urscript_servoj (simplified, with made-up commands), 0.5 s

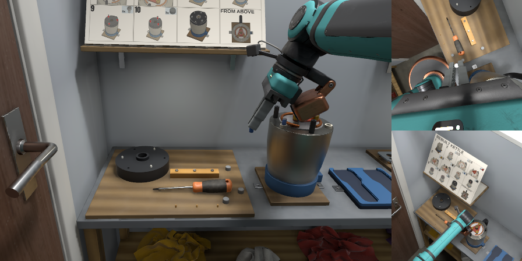R joints -18 -25 120 25 81 99, 374 196 216, -4 42 -91, 99 10 0, 9. Base. Camera -226 185 451, 89 22 -41, 25 -97 3
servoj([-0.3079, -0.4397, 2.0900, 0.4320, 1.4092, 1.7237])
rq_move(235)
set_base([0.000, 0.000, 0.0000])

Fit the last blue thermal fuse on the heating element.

servoj([0.0390, -0.3759, 1.9716, 0.4280, 1.6069, 1.4267])
rq_move(240)
